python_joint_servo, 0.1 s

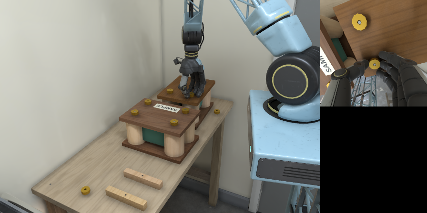R joints 31 39 -25 117 31 31 45, 415 -451 174, -1 0 -100, -54 -84 0, 28, tips 0 -25 176, 30 23 178, 0 27 179, -30 19 178. Torso joints 624. Base. Camera 245 782 754, 23 -86 -47, -97 -24 -3
arm.servo_j([0.544, 0.677, -0.439, 2.044, 0.534, 0.540, 0.777])
arm.gripper.move(0.028)
arm.move_thumb(0.000, -0.025, 0.176)
arm.move_index(0.030, 0.023, 0.178)
arm.move_middle(0.000, 0.027, 0.179)
arm.move_ring(-0.030, 0.019, 0.178)
torso.move(0.624)
base.move(0.000, 0.000, 0.000)

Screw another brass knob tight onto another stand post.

arm.servo_j([0.515, 0.685, -0.471, 2.044, 0.572, 0.551, 0.879])
arm.gripper.move(0.024)
arm.move_thumb(0.000, -0.020, 0.176)
arm.move_index(0.030, 0.017, 0.178)
arm.move_middle(0.000, 0.026, 0.178)
arm.move_ring(-0.030, 0.014, 0.178)
